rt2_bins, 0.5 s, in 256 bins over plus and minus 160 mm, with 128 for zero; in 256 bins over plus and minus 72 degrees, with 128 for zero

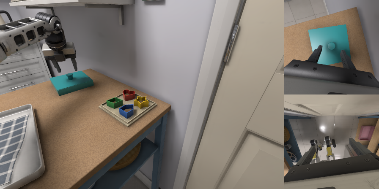R 354 -236 182, 0 0 -100, -2 -100 0, 110. L 502 635 92, 27 27 -92, 71 -70 0, 60. Base. Head 28 31. Camera 119 42 326, 76 40 -52, 47 -88 0

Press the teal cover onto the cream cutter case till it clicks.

0 128 128 128 128 128 128 0 129 130 124 128 128 128 116 128 128 128 128 128
